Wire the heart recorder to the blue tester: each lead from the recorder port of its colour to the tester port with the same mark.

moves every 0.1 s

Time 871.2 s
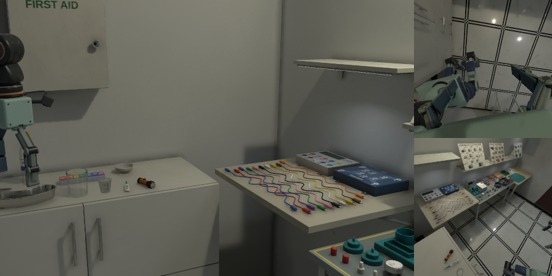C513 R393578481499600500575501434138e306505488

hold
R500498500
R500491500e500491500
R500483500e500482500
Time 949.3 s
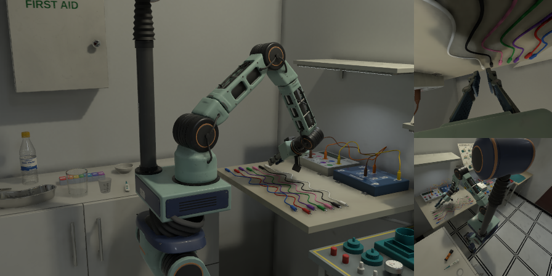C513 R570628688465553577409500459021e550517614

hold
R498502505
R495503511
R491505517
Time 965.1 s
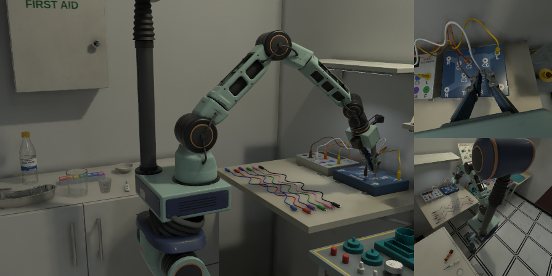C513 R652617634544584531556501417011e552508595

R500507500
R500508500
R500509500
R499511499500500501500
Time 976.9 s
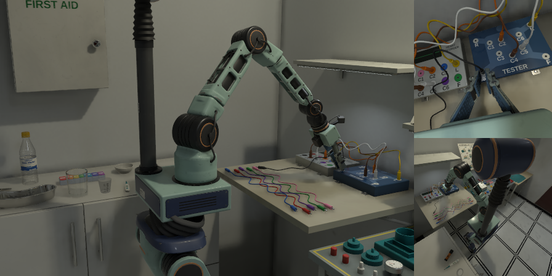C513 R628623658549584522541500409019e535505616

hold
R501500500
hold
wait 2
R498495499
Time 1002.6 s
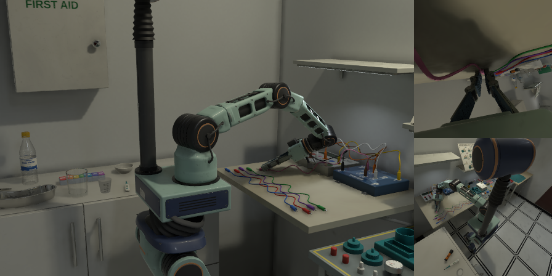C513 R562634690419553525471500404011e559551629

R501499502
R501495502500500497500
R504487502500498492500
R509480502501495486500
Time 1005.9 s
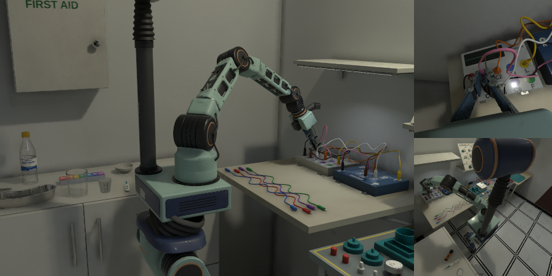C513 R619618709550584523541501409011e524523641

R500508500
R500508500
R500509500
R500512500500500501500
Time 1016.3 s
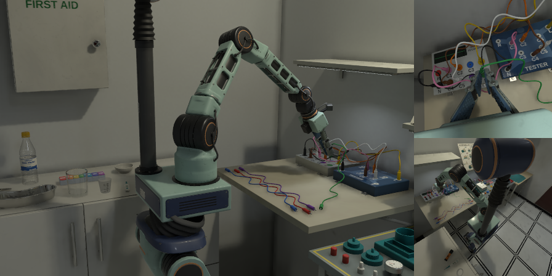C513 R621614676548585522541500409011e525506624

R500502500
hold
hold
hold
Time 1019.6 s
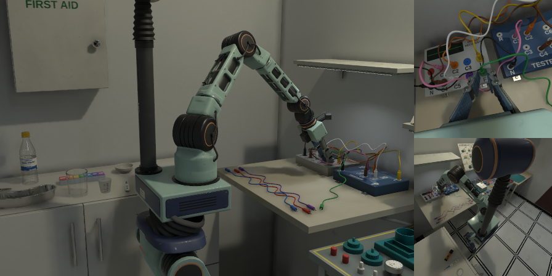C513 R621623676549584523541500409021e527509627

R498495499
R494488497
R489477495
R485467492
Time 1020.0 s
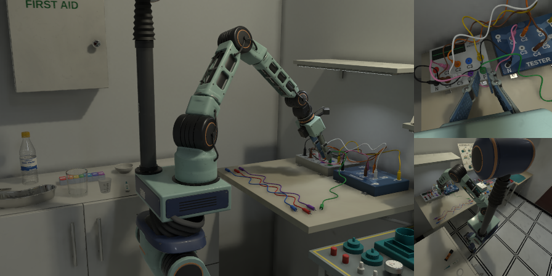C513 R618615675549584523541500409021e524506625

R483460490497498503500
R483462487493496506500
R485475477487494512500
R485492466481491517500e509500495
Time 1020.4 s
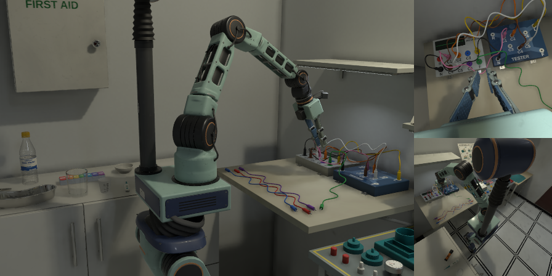C513 R611602666537592514548494412021e518498617

R486507453478489521500e518508501
R484517443475487523500
R484522438475487523500
R484522435475487523500
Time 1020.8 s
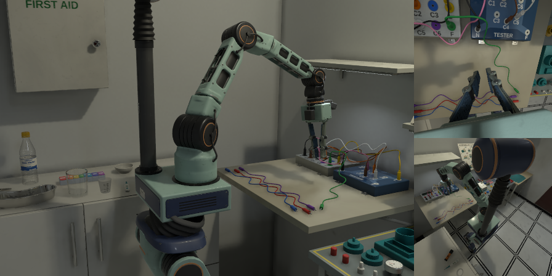C513 R605607645510599488565484425021e527502618

R486522435474488524500
R489522438474488524500
R493524441474488524500
R496525444474488524500
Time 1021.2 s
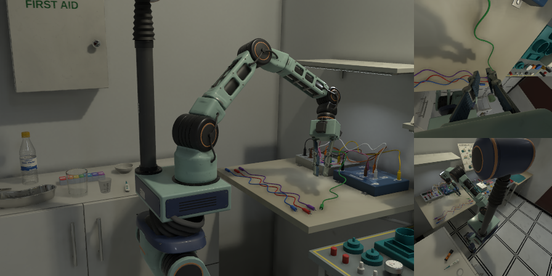C513 R600616619482586452582486445021e541516623

R498527452475488523500
R499527461477489521500
R499521474483491515500
R499514485489494510500
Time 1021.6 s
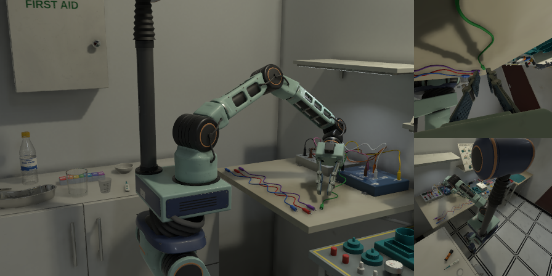C513 R600627602470558424592498462021e552538630

R499506494495497505500
hold
R500500500
hold
R500500499
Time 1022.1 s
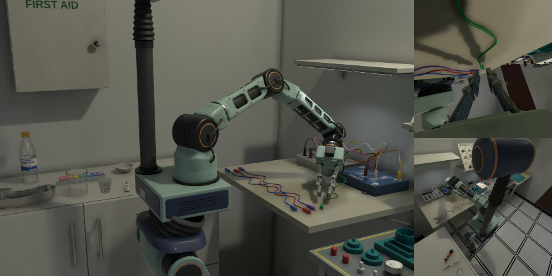C513 R599628600469553421593500464021e553541631

R498501495
R496503490499499500500
R493505485
R492507482500499500500e494492501
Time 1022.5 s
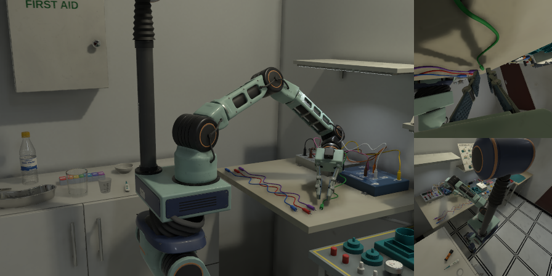C513 R598629597470553420594500465021e552540631

R494510484
R496512490
R498510494
R499506497
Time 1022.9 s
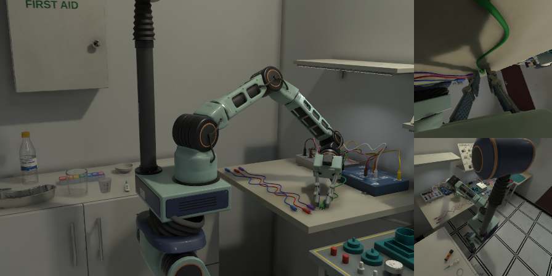C513 R596634591470553420594500465021e552540631

hold
hold
R500503499501499500490
R500503499501499500490
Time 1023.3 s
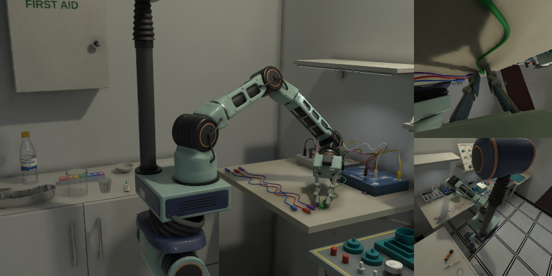C513 R596634591471553420594500466020e552540631

R500504499500500500490
R499503500500501500494
R499503500501500500494
R499503500501500500494
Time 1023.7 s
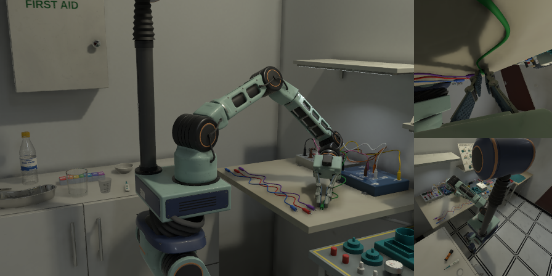C513 R596634591471553420594500466011e552540631

hold
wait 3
R500500500
R500495501502501499500
R503487502507503494500
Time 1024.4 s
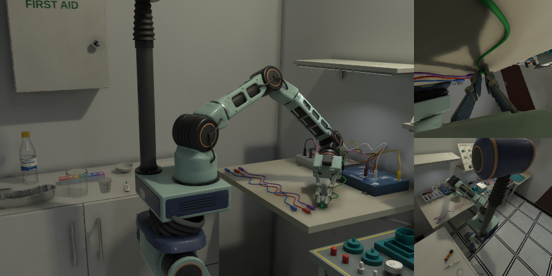C513 R596634591471553420594500466010e552539631

R507479504512506489500
R514474508518509483500
R521473513522511480500
R528472517525512478500
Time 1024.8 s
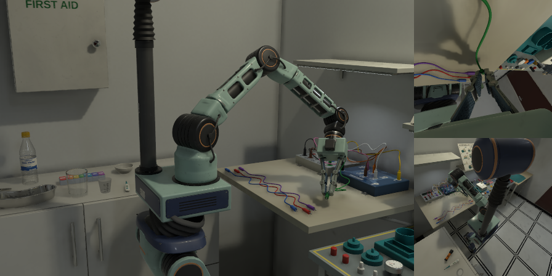C513 R600625594477574437589490455010e546519621

R535472519525513477500
R541472522525513477500
R545474525525512478500
R550477526525512478500
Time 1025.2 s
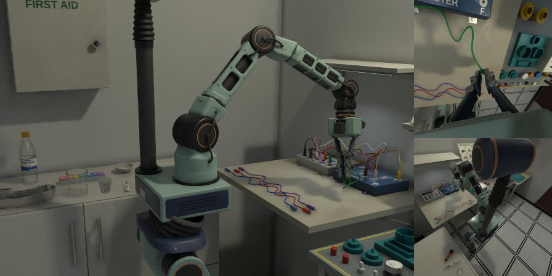C513 R618611604500597476571483431010e541505607

R552479527525513477500
R552483526526513477500e496489481
R546489524525512478500
R536500518522511480500
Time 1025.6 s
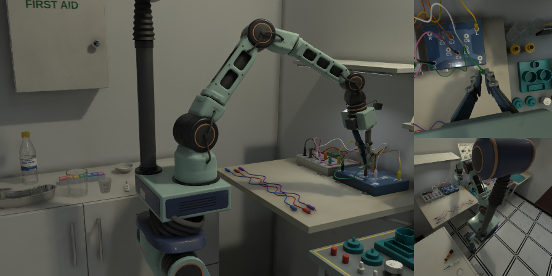C513 R640604615531595510551492414010e540500599

R523511511517510483500
R512522505511506489500
R504527502505502495500
R500524501
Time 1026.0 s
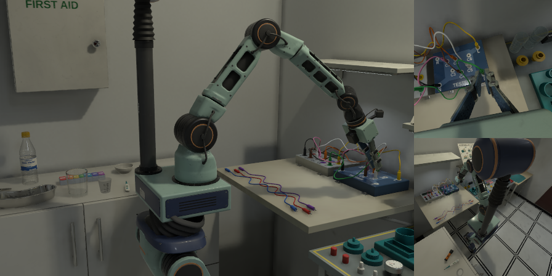C513 R647610618548585521542500409010e544501592

R499515501
R499507501500500500500
hold
hold
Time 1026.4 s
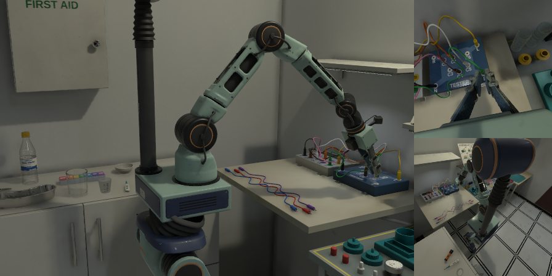C513 R647615618548585522541500409010e545502591

hold
hold
R499504501501500500500
R499507501502500499500
R500507500
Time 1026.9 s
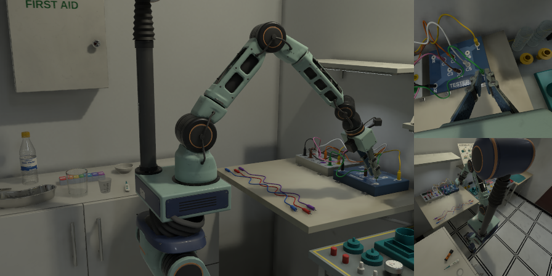C513 R647617619549584523541501409010e546502590

R500506500
R499507500
R499508501
R500509500
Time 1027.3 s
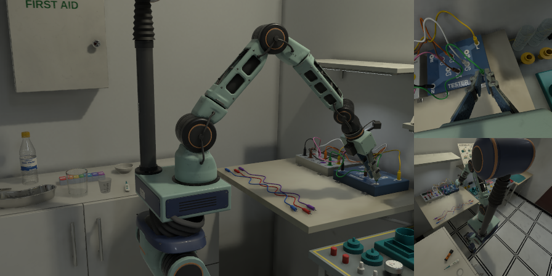C513 R647620619550583523541501409010e548503588

R499512499500500502500
R498514499499500503500
R498515499
R497516499498500503500
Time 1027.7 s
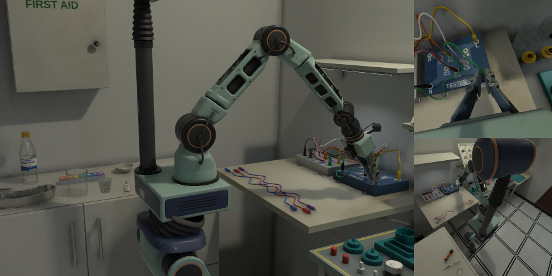C513 R647622619550584523541501409010e550504588

R497515499
hold
R497512499
R498507499500500502500
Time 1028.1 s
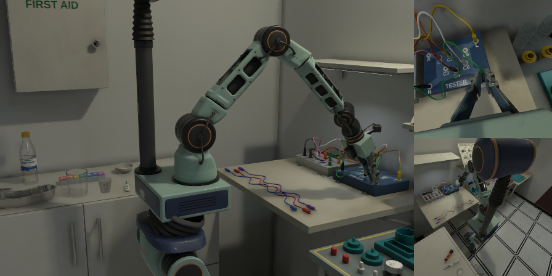C513 R647622619549584523541501409010e550505589

R499502499500500501500
hold
R499501500
R499501499500500500500
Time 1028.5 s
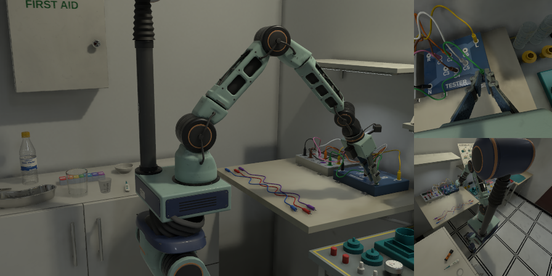C513 R647622619549584523541501409010e550504588

hold
hold
R499501500499500501510
hold
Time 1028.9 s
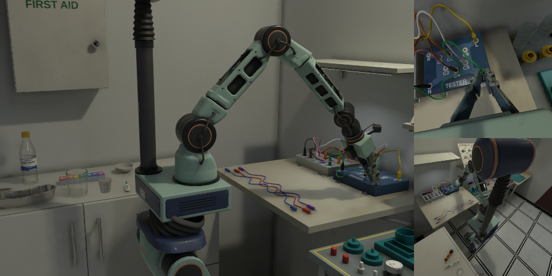C513 R646622619549584523541501409017e550504588

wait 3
R500500500
hold
hold
R498496499
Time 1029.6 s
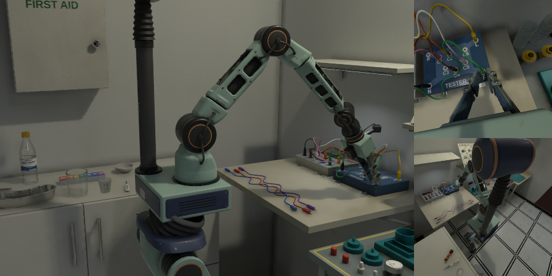C513 R646622619549584523541501409021e549504588

R495490497
R490480495
R486470494
R483463494501501502500
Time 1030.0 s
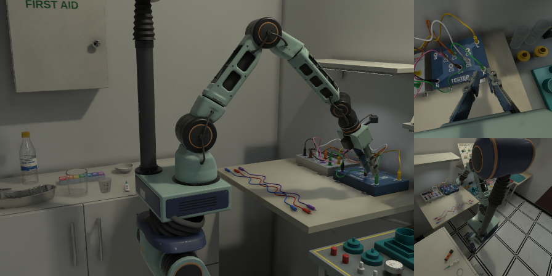C513 R641612617549584523541501409021e543499588

R481462497502503505500
R476470503504508511500
R469483512506513517500
R460496522508516522500
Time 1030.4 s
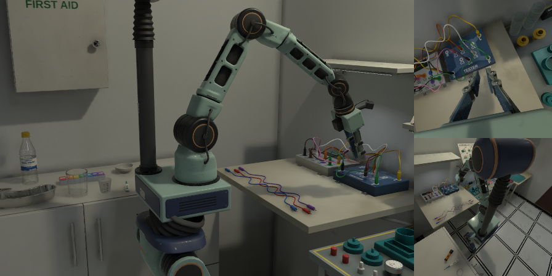C513 R632601618539589523530512405021e531493591

R452506529509518524500
R448511533509518524500
R447513535509517524500
R445514536509516524500
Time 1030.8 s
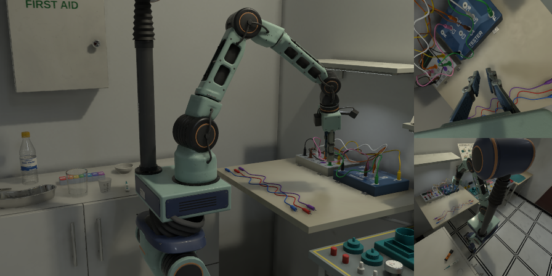C513 R607606633510595530492531405021e528492595

R445515537509516524500
R445515537509517524500
R445515537509517524500e501504509
R444515537509517524500e502504509
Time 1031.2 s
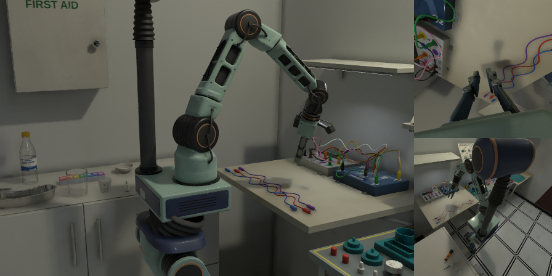C513 R586611647489591541462534414021e528493598

R446514536509516523500e504504507
R447514536509516523500
R447514536509517523500
R447516536510517523500
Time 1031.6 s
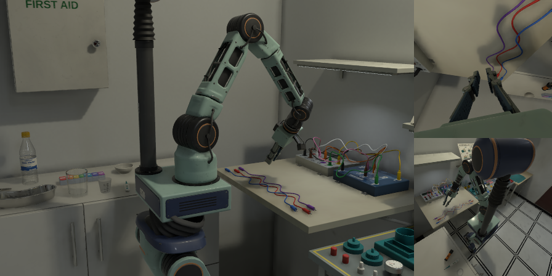C513 R560618665471576559428523434021e530495601

R449518535510517523500
R458520531509516522500
R466520526508515521500
R478517518506512515500
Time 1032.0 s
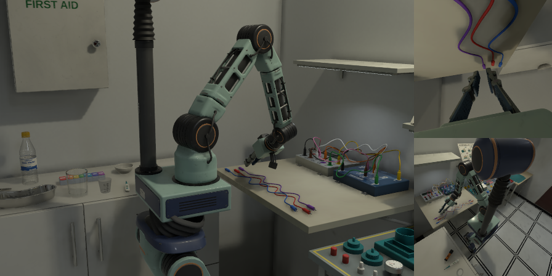C513 R544625677465559573412506453021e539503607

R488512511504508510500e514516511
R496506505
R499502501501501501500
hold
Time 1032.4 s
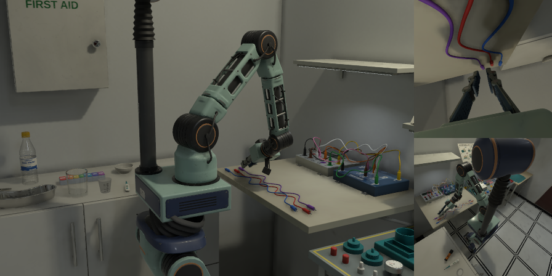C513 R540628679466553578409500460021e543507610

hold
R498502505
R496503511500499500500
R494505517
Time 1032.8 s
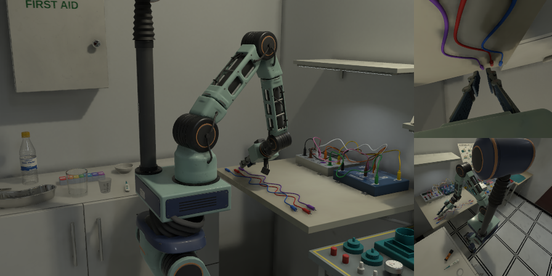C513 R540628682465553577409500459021e543508611

R493508519500499500500
R493511516
R495512511
R497509505
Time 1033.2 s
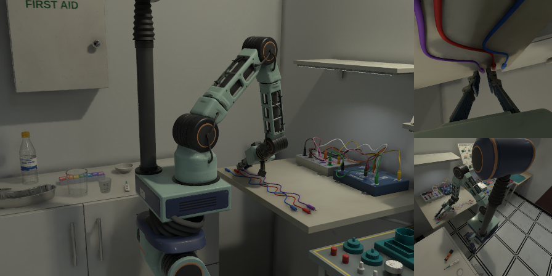C513 R537633689464553577409500458021e544512616

R499505502
R500503501
hold
hold
R500503501499500500480
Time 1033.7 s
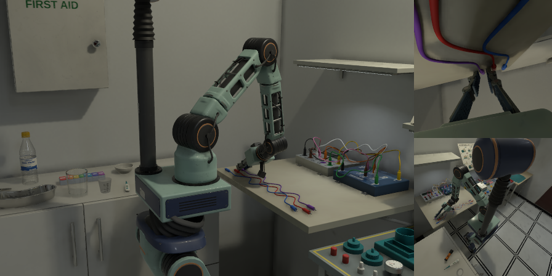C513 R537634689464553577409500458021e544513616

hold
hold
hold
hold
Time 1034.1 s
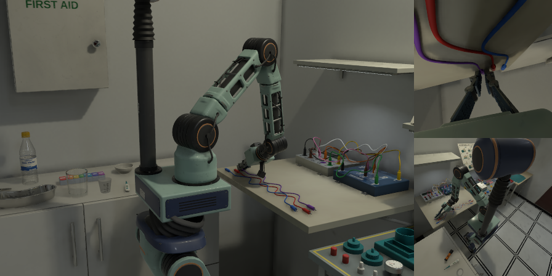C513 R536634689464553577409499458011e544513616

R501502500
hold
hold
R502499500500500499500
R502495500499499498500
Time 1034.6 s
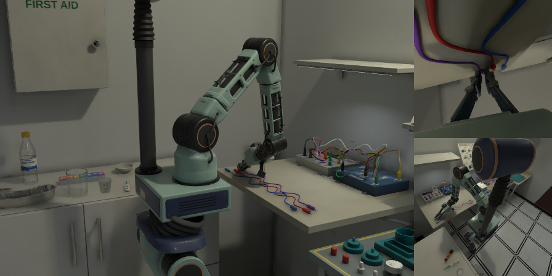C513 R536634689464553577409500458011e544513616

R505487500498496494500
R510481500496492489500
R521478499493487483500
R532477499491483477500
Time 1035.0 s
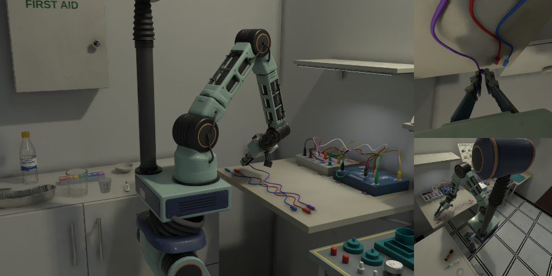C513 R541627689465563569416511447011e536505613

R543478498491481475500
R549479498490481474500
R553481498490481474500
R552482499490481474500
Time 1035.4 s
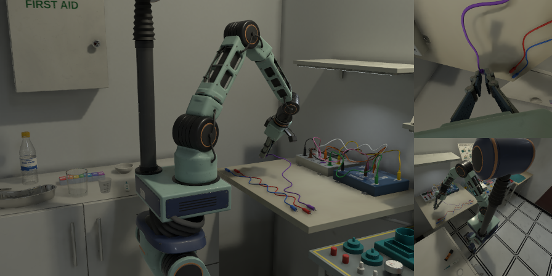C513 R559618688474581552439528426011e528500613

R553482499490480473500e488502513
R553482498490480473500e489503514
R552483498490481473500
R554483498490481473500
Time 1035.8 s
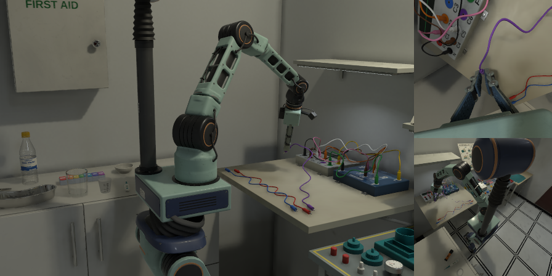C513 R585610687499595533482532407011e524501618

R553483499490481473500
R552485499490480473500
R546490498490480474500
R540497498491481475500
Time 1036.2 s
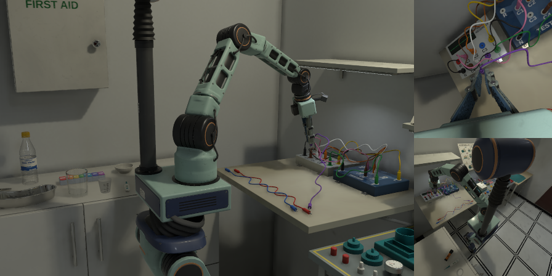C513 R605603686525594523516520403011e523504623

R529507499492485478500
R518518500494488483500
R508526500496493490500
R503528499498497495500
